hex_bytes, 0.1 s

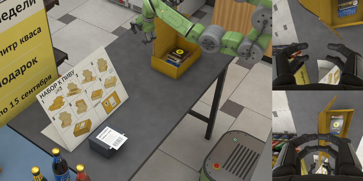R 180 981 1646, -15 98 12, 78 19 -60, 0, tips 18 -6 130, 18 6 131, -18 6 131, -18 -6 130. L 32 1061 1474, -16 93 33, 64 35 -68, 46, tips 18 31 131, 18 -31 131, -18 -31 131, -18 31 131. Base. Camera 1298, 0 70 71, 100 0 0

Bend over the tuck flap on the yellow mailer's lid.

7FF8037F9800800800FFF8008008008008008008008008008008008007EB8368BB81B805865A20800800800800800800800800800800800800800800800
